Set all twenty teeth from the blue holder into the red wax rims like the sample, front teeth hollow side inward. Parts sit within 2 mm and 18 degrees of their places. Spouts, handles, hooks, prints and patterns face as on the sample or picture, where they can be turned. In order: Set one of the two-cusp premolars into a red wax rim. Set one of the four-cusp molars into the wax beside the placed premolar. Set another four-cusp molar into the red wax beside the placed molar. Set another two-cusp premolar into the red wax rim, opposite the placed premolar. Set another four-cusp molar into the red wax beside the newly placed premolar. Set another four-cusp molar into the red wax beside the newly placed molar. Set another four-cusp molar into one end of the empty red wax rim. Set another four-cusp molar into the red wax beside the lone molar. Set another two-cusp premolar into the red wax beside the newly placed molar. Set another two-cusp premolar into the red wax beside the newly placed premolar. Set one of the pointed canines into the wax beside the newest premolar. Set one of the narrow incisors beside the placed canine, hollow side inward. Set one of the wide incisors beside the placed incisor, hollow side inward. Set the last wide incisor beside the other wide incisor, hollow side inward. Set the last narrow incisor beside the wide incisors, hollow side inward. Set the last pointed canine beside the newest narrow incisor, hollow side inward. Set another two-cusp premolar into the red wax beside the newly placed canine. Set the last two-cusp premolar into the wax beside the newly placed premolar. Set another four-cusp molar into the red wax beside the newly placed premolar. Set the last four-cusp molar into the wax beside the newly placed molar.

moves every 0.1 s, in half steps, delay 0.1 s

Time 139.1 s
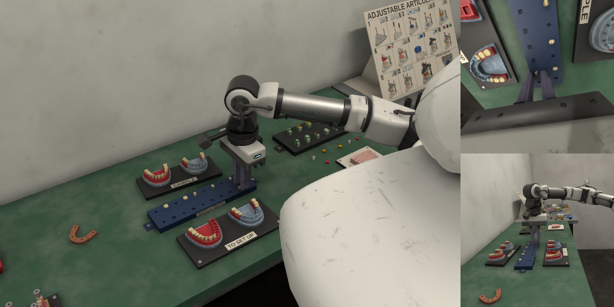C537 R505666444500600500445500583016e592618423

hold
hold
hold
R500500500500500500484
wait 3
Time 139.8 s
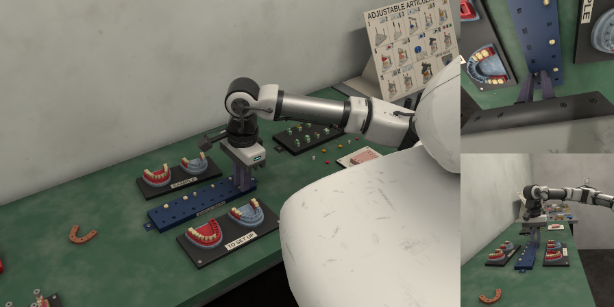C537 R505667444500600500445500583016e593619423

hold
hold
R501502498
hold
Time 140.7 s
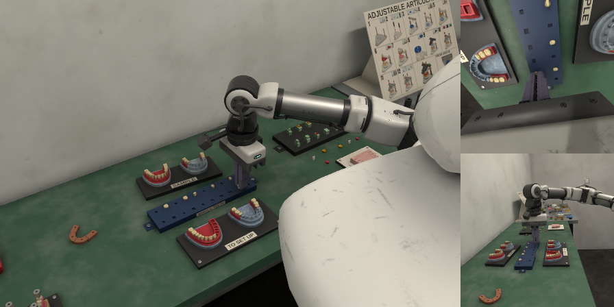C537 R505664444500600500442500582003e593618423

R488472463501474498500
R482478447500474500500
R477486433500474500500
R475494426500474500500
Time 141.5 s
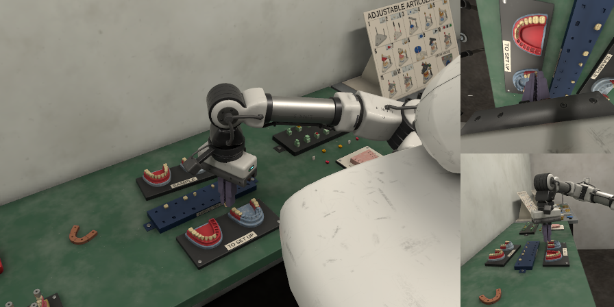C537 R496658419500600500416500555003e587614424

R480506438500474500500
R485508452499474502500
R488512470499474502500
R494510484498480499500
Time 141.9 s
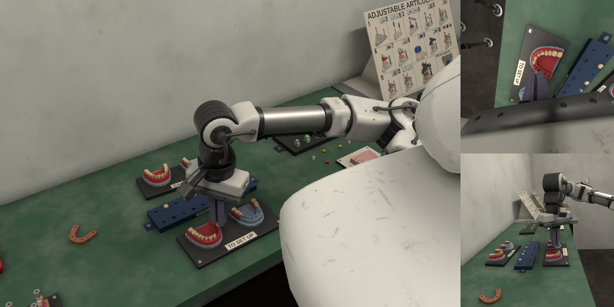C537 R493659408500600500408500538003e581614426

hold
R501502498500498500500
hold
hold
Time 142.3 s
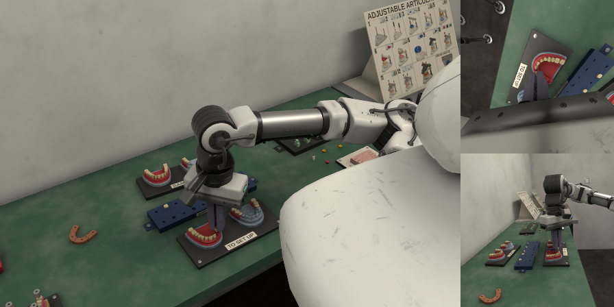C537 R492660406500600500405500532003e580616427

R500504500505500512500
R500510500508500523500
R500510500507500521500
R500510500
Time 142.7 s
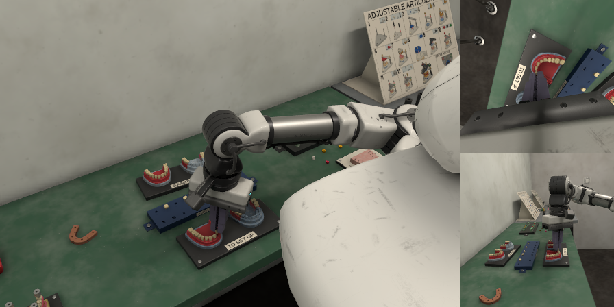C537 R492662406490599503406490532003e584618426

R498508499
R500508500
R500508500
R500512500
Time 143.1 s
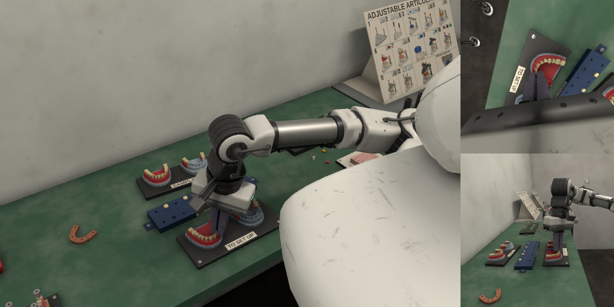C537 R492663406488599504406488532003e586620425

R500518500
R500526500
R500528500
hold
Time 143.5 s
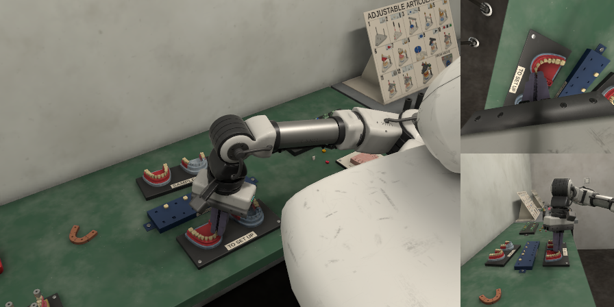C537 R492663406487599504406487532004e586620425

hold
R501528498
R500532500
hold
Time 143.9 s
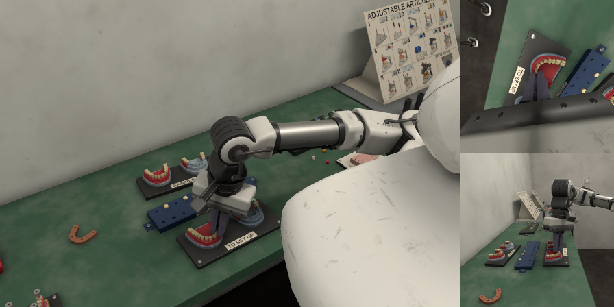C537 R492664406487599504406486532004e587621425

hold
R500516500
R500504500499500496512
R500500500
hold
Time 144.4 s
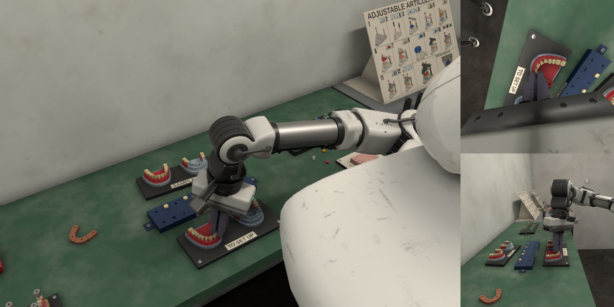C537 R492664406488599504406488531004e586620425

hold
hold
hold
R500498500
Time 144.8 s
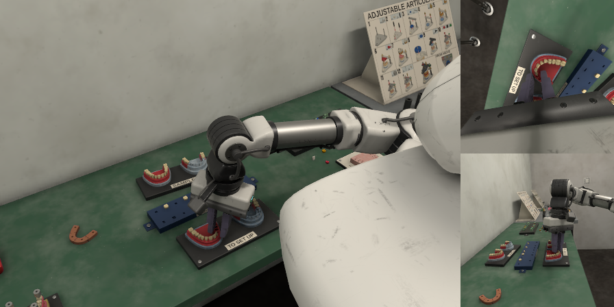C537 R492664406489599504406488532016e586620425

R500490500
R500480500500502500500
R498476506498512499500
R496478515497524497500
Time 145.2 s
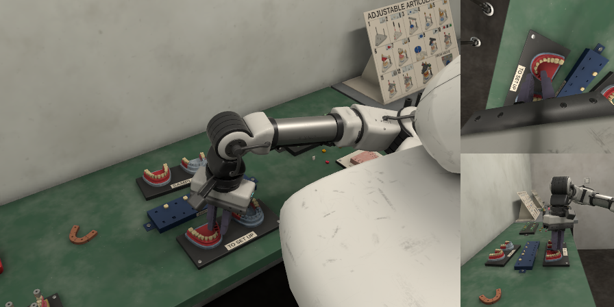C537 R492661406489599504406488533016e586619425

R489484532497530495500
R482492547497530495500
R475496566497530495500
R469498581497530495500
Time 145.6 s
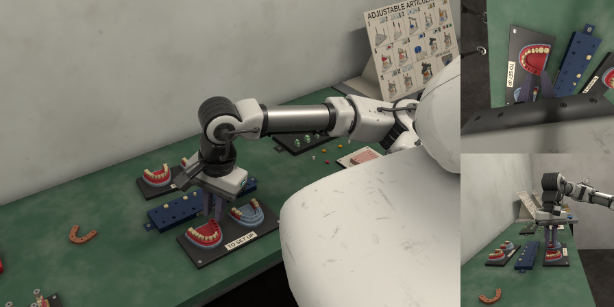C537 R489658414493600503415492552016e583615425

R465502588497530495500
R467508586497532495500
R473514573497532495500e464508510
R479520559497530497500
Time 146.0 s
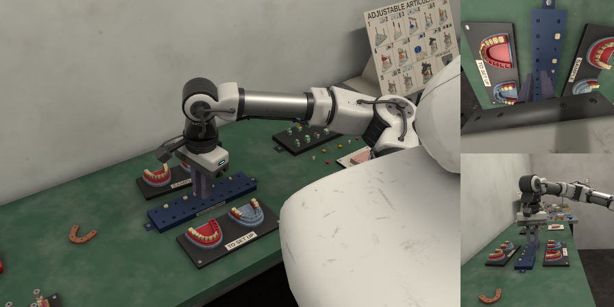C537 R482659431497600501428497570016e575613427

R485524539499530498500
R491526523499528496500
R495524509499518498500
R499522504
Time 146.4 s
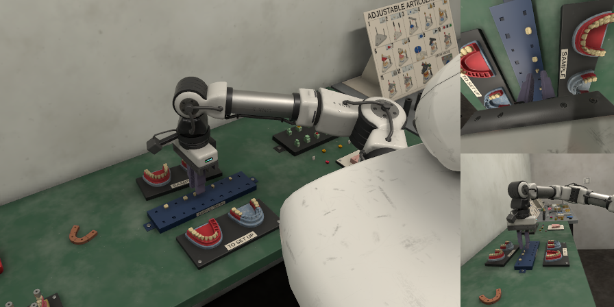C537 R479663438500600500444500583016e570615429

R500516500
R501510498
R500506500
hold
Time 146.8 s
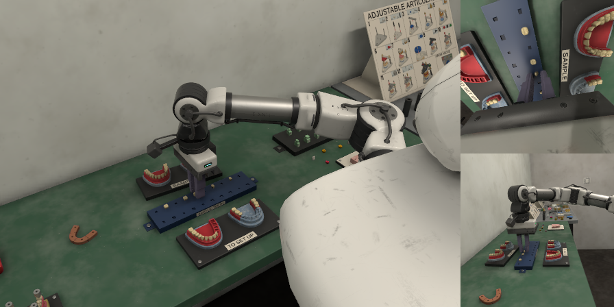C537 R479666438500600500445500583016e570617429

R500500500
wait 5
R498500499500500500484
hold
R500500500
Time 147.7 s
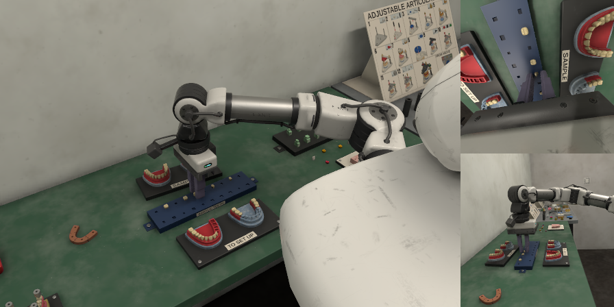C537 R479667438500600500445500583016e570617429

hold
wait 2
R500496500
R500488500
R503478497500494500500
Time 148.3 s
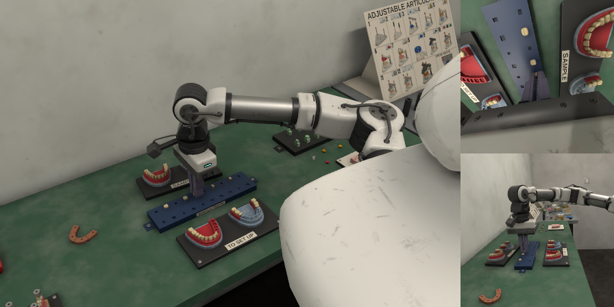C537 R479666438500600500445500583006e569617429

R504464493500482500500
R507454481500470500500
R510468472500464500500
R515480463500462500500
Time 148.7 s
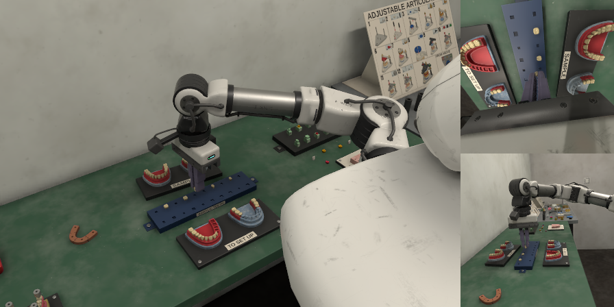C537 R480660436500600500433500574005e570615428

R518486457500462500500
R519494454500462500500
R518500451498462499500
R520500452498462499500
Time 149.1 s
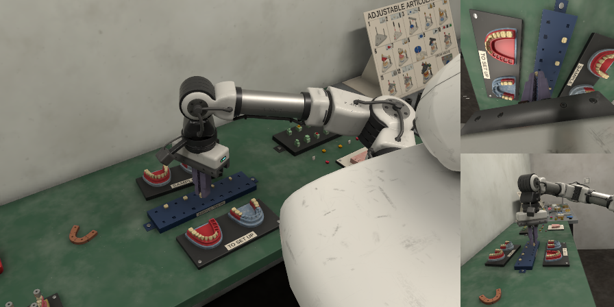C537 R484658427500600500415500553005e574614428

R518500451500460500500
R520502452500460500500
R520502452501462498500e517482492
R519504455501462498500e515474490
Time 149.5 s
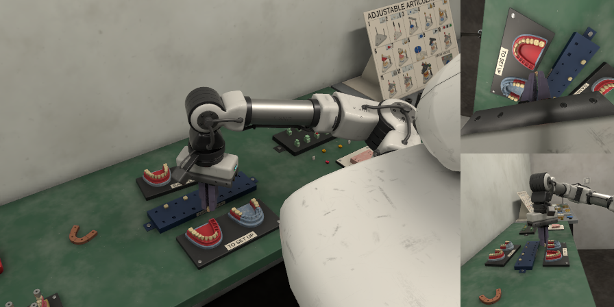C537 R488658417500600500404500527005e577616427

R516504459500462500500e512488493
R512508466498464499500
R509510477498466499500
R504510487498476499500
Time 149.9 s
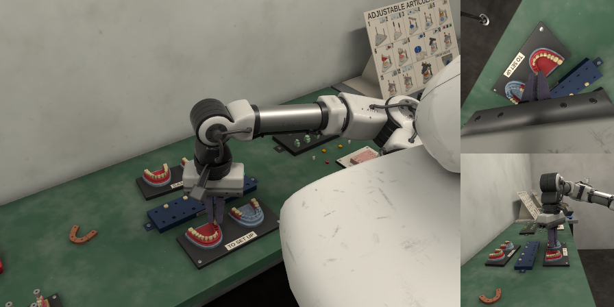C537 R491659409500600500400500501005e580613426

R502506494500488500500
hold
hold
hold
R500508500500500508500
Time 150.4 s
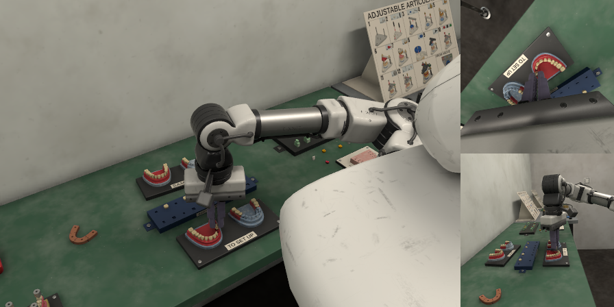C537 R491660408500600500400500492005e579615426

R500514500498500514500
R500516500499500512500
R500512500
R500510500
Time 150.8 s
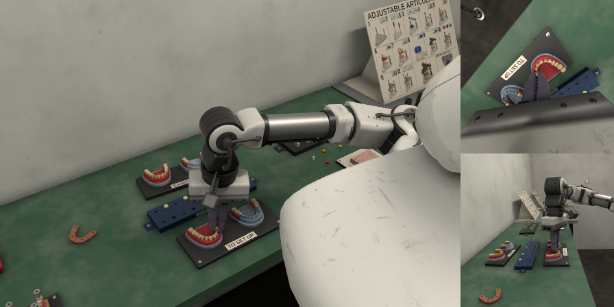C537 R492662408494600499401494492005e583619426

R500512500
R500520500
R500524500
hold
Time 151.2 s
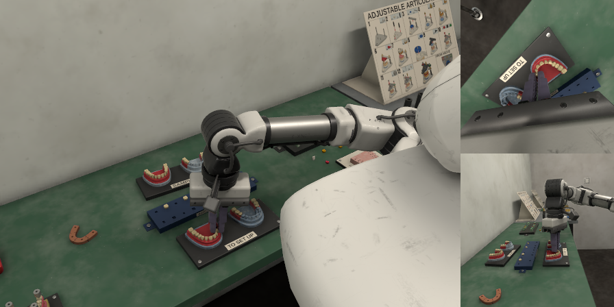C537 R492664408493600500401493492005e584619426

hold
R500528500
R500532500
hold
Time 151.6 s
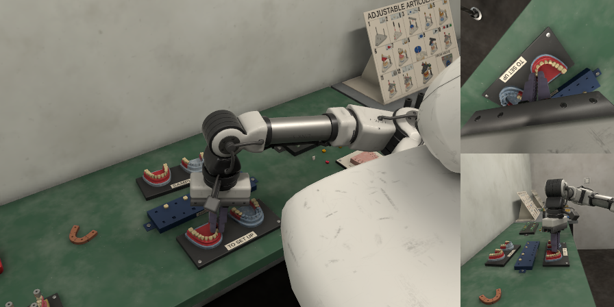C537 R492664408492600500401492492005e584620426

hold
R500516500
R500504500499500498511
R500500500
hold
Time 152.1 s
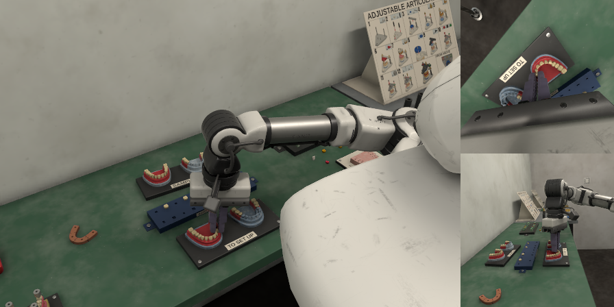C537 R492664408493600499401493492005e584620426

hold
R500498500
R500490500
R499480502500502500500
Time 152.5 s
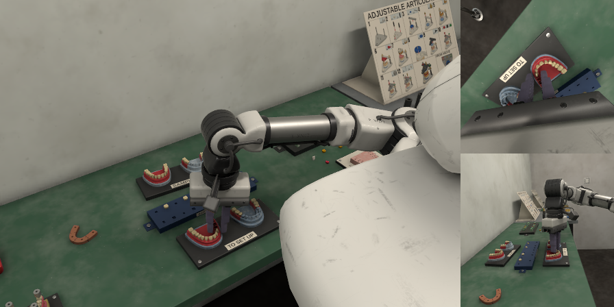C537 R492663408493600499401493492016e584619426

R500476508500514500500
R500478515501524498500
R499484527499532498500
R497492539499536498500
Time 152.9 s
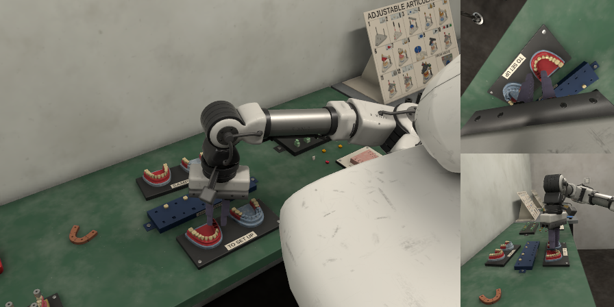C537 R492659409494600500400494501016e584616426

R498498551499540498500
R496498557501540498500
R496498559499538498500
R496498559499538498500
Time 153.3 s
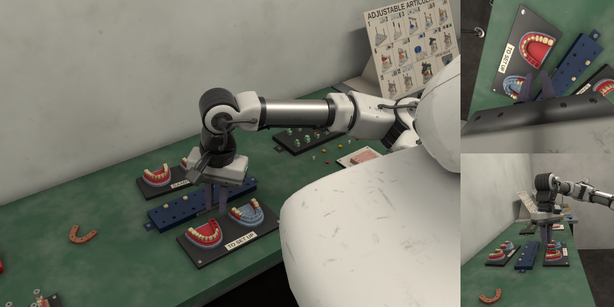C537 R491658419495600500404495528016e583614425

R498500560499538498500
R498502560501538498500
R498504560501538498500
R496506557499538498500
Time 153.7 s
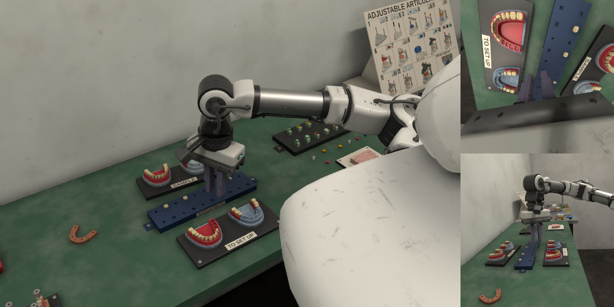C537 R490658431497600500415497553016e582612425

R497512553499538498500
R498518545501538498500
R499524533501536498500
R498526520501530498500
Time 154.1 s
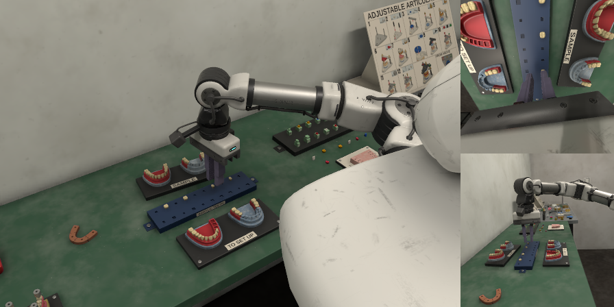C537 R490660442499600500433500574016e579611426

R499524510501518498500
R499522504
R500516500
R500510500
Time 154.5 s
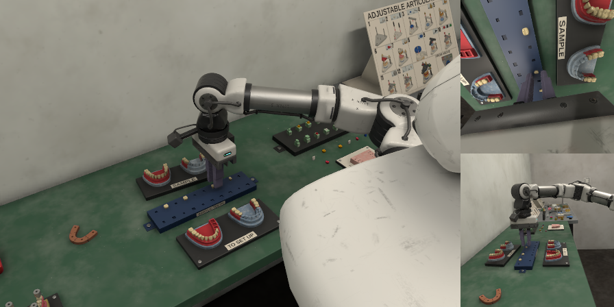C537 R489665445500600500445500583016e578613426

R500504500
R500502500
hold
hold
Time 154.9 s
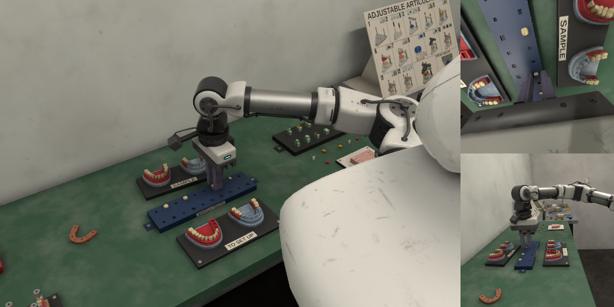C537 R489666445500600500444500583016e578613426

R500500500500500500484
hold
hold
hold
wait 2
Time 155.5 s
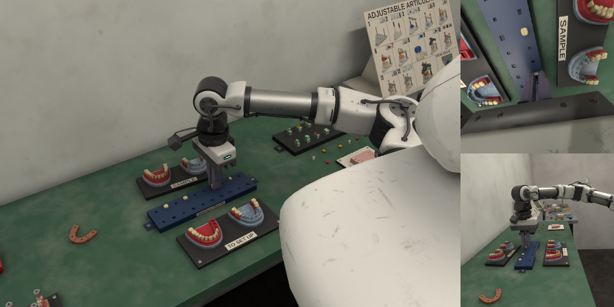C537 R489666445500600500445500583007e578613426

hold
R501492498
R501484498498498499500
R502472494498488499500
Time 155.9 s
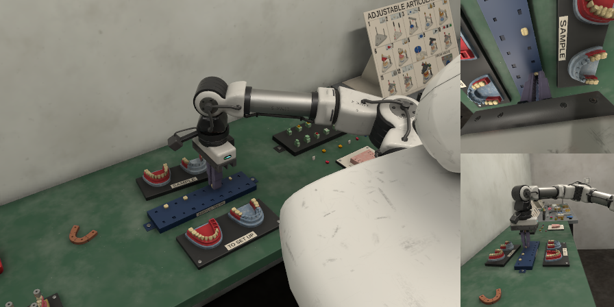C537 R489666445500600500445500583007e578613426

R501460488500476500500
R502464480500468500500
R500476471500464500500
R501482461500462500500
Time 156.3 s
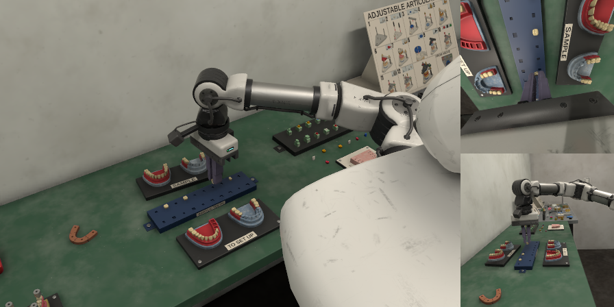C537 R489660443500600500433500574007e578611426

R503490453500462500500
R502498451500462500500
R502500451500462500500
R502498451498462499500
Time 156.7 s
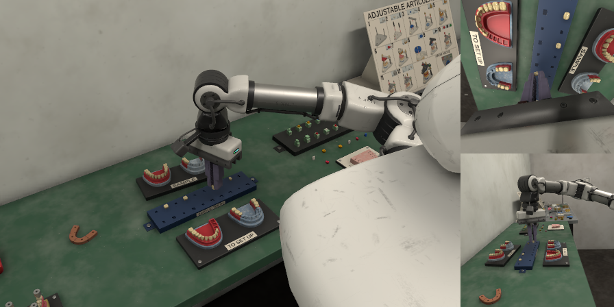C537 R490658434500600500416500554006e580611425

R502498449498462499500
R502502449498462499500
R502502451500462500500
R502502451500462500500
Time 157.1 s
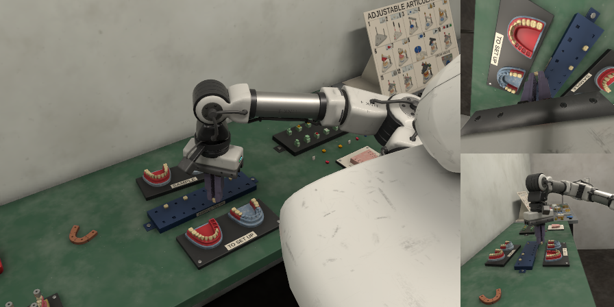C537 R490658423500600500404500528006e580612426

R503502453500462500500
R502504457500462500500
R502504463500462500500
R501508473498466499500
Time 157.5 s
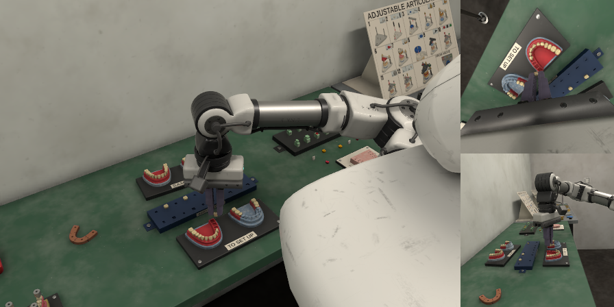C537 R491658414500600500400500501006e580614426

R501510484498470499500
R500508494500482500500
hold
R500500500500500500500
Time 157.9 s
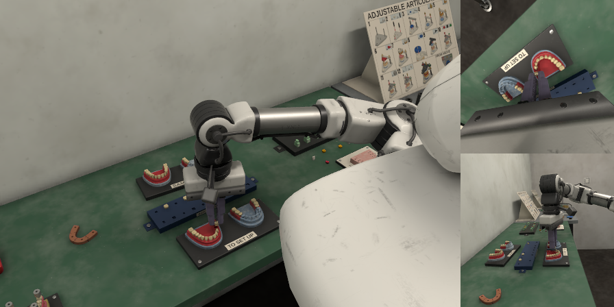C537 R491660410500600500402500480006e579616427

hold
R500502500
R500508500
R500516500
R500516500
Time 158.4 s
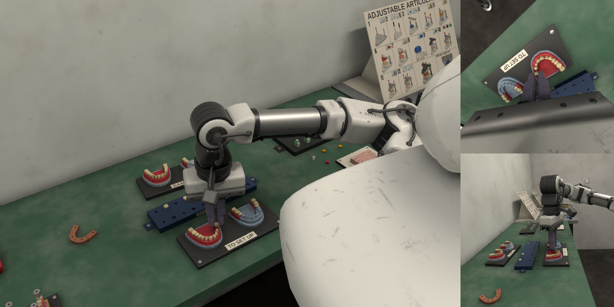C537 R491661410500600500402500480006e579616427

R500514500
R501510498
R500510500
R500516500
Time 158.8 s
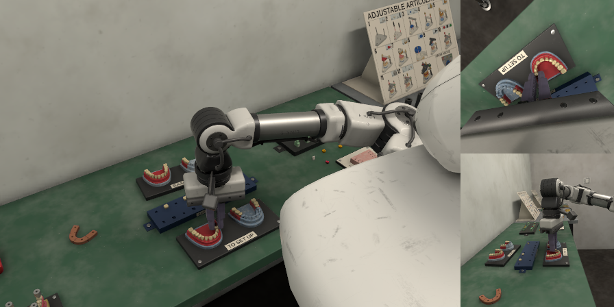C537 R491663410500600500402500480006e579618427

R500522500
hold
R500522500
hold
hold
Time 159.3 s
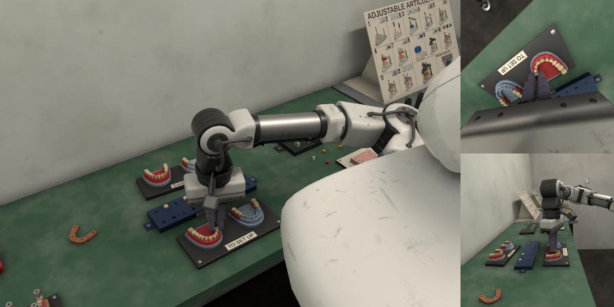C537 R491664410500600500402500480006e580618427

R500512500
R500504500500500500510
R500502500
hold
R498500499
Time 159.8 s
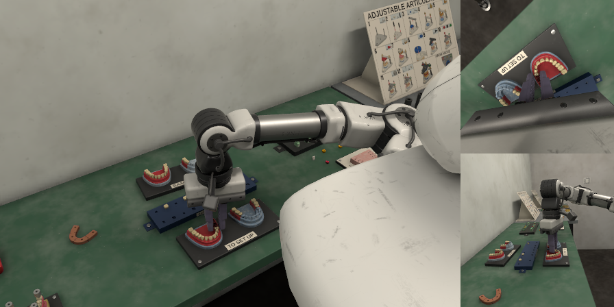C537 R491664410500600500402500480016e580618427

R498498499
R500488500
R502478501
R502474507500512500500
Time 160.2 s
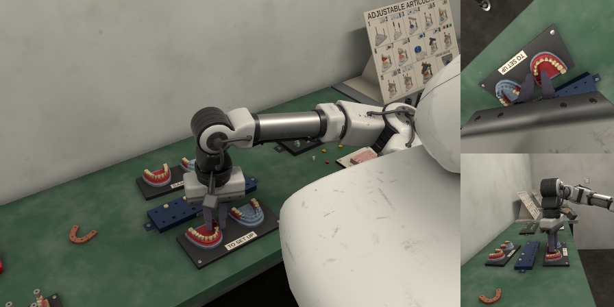C537 R491662410500600500402500480016e579618427

R502478513500524500500
R506486524500532500500
R507492535500536500500
R509498548500538500500
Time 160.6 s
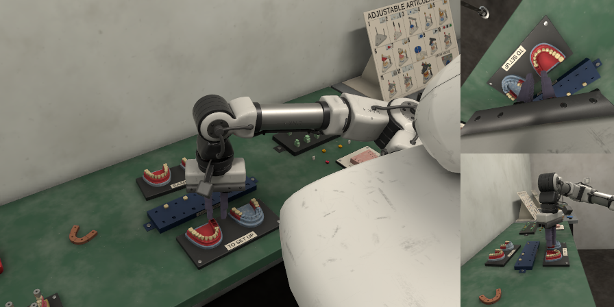C537 R492658413500600500400500497016e581614426

R511498557500540500500
R512498560500538500500
R512498560500538500500
R512500560501538498500
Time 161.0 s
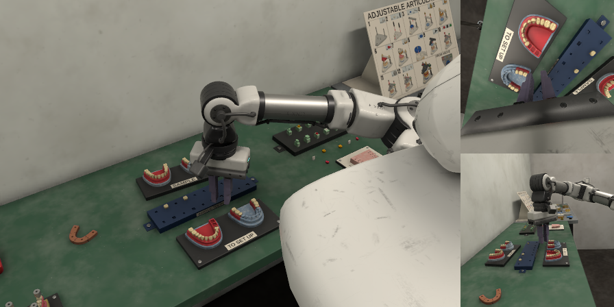C537 R494658425500600500403500525016e584613425

R512500560501538498500
R513500558500538500500
R513502558500538500500
R512504560500538500500
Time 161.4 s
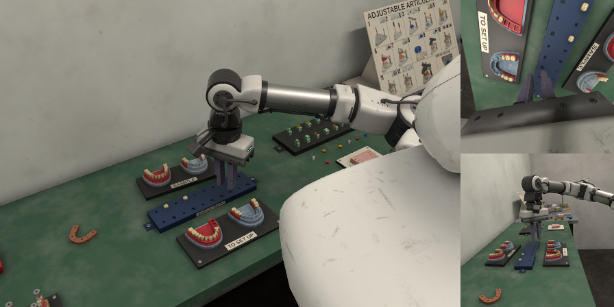C537 R496658437500600499414500551016e585612424

R512506560502538501500
R512512551502538501500
R509518542500538500500
R506522531500534500500
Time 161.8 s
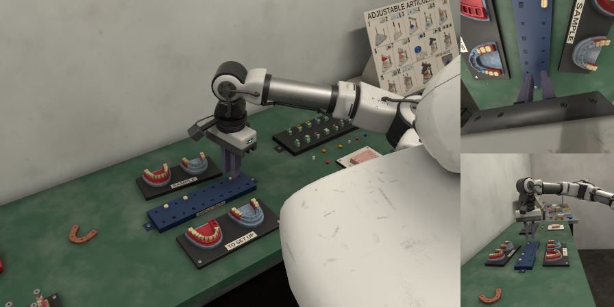C537 R499660448500600500431500572016e586612424

R503526520500530500500
R502524509500518500500
R499522502
R500516500
